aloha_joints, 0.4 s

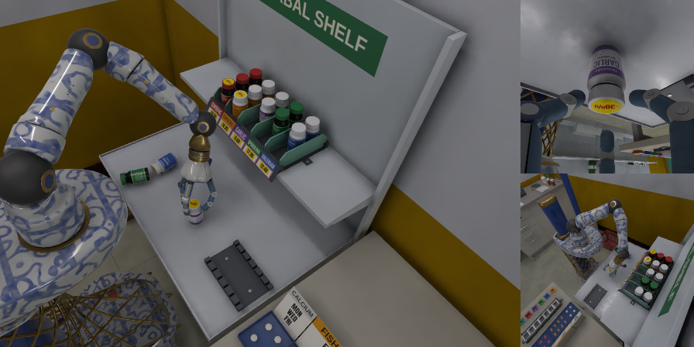R joints -47 68 -56 110 41 58 51, 393 -48 828, -39 -31 -87, 19 -95 25, 58, tips 0 -37 147, 32 18 147, -32 19 146. Torso joints 569. Base. Camera 142 -658 1728, 42 50 -76, 81 -59 5
[-0.819, 1.187, -0.985, 1.914, 0.715, 1.017, 0.897, 0.41, 0.000, -0.037, 0.147, 0.032, 0.018, 0.147, -0.032, 0.019, 0.146, 0.569, 0.000, 0.000, 0.000]

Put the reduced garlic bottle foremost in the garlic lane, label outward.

[-0.819, 1.187, -0.986, 1.914, 0.715, 1.017, 0.897, 0.34, 0.000, -0.028, 0.147, 0.026, 0.015, 0.147, -0.032, 0.019, 0.146, 0.569, 0.000, 0.000, 0.000]
